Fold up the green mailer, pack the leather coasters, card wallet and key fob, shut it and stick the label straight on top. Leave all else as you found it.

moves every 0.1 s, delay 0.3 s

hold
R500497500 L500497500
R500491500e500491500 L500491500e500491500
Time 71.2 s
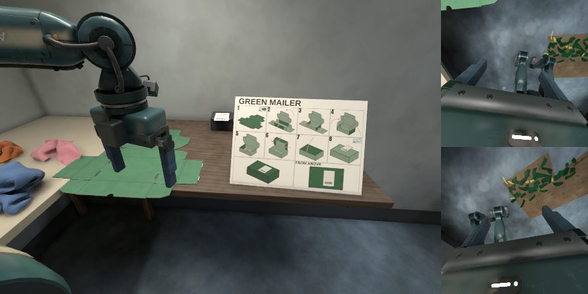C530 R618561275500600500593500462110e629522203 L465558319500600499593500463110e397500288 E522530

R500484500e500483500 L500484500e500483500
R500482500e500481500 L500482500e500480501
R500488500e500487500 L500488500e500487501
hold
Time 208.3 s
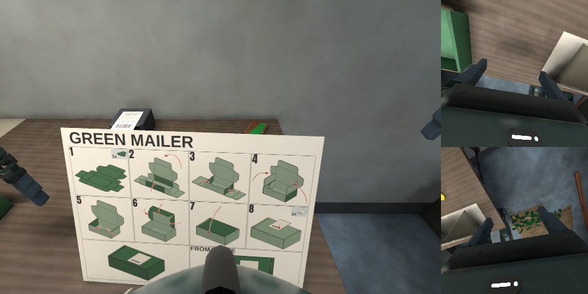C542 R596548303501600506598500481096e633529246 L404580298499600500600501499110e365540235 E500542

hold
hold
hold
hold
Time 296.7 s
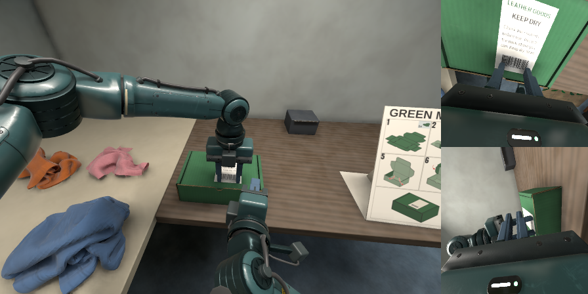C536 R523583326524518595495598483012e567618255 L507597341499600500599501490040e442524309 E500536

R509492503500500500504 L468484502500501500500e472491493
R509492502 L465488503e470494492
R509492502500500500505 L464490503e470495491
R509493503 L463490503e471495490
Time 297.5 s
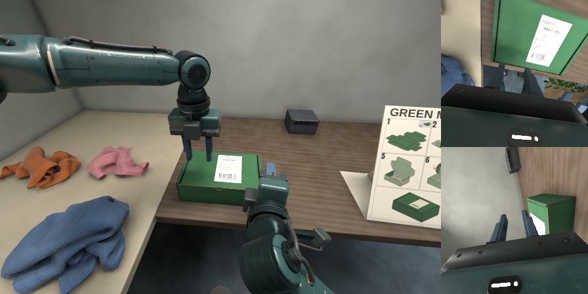C536 R531576328524518596495598483031e571616258 L486579343500600500599500489040e423514303 E500536

R508493502 L467491502
R505496502 L479494501e487497492
hold
R501500500 L500500500
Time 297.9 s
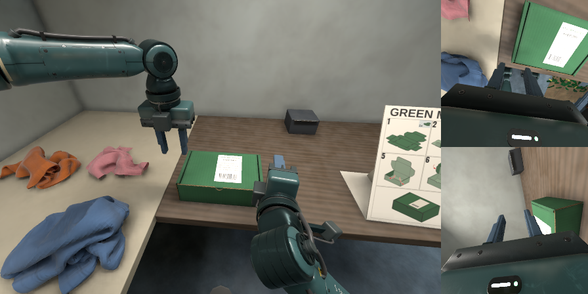C536 R534572329524517596496599483040e572615259 L471574344500600500599500489040e412514298 E500536

hold
hold
hold
hold
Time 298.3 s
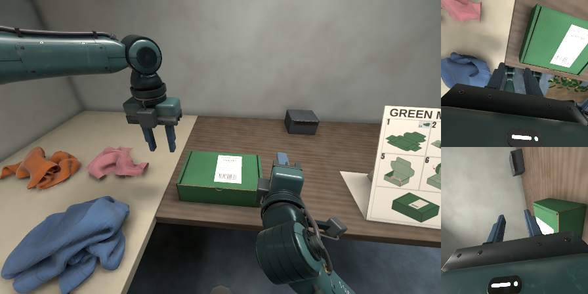C536 R536572330524517596496599483040e573615260 L465573345500600500599500489040e408514296 E500536

hold
hold
hold
hold
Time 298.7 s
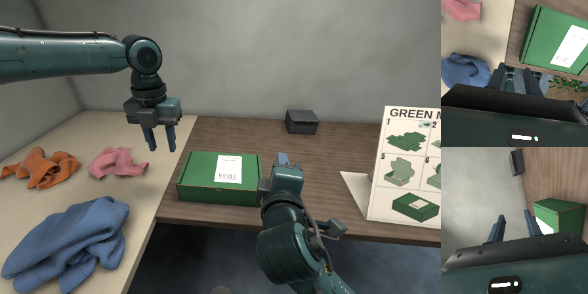C536 R536572329524517596496599483040e573615260 L465573345500600500599500489040e408514296 E500536

hold
hold
hold
hold
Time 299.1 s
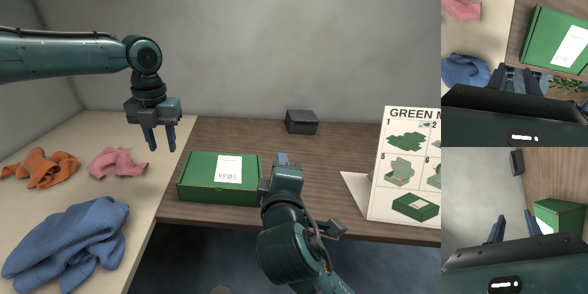C536 R536572329524517596496599483040e573615260 L465573345500600500599500489040e408514296 E500536

done
